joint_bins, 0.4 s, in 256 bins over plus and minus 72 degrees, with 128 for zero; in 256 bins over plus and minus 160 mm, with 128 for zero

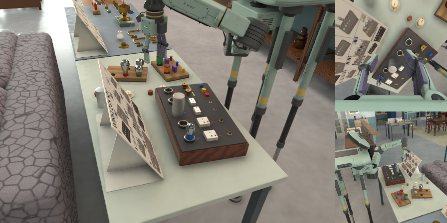R joints -67 116 68 93 62 108 27, 671 113 285, 0 0 -100, -88 -47 0, 68. Torso joints 616. Base. Camera 960 1015 727, -29 -75 -60, -94 34 3

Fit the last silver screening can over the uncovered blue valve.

162 129 141 100 135 129 142 144 128 128 128 128
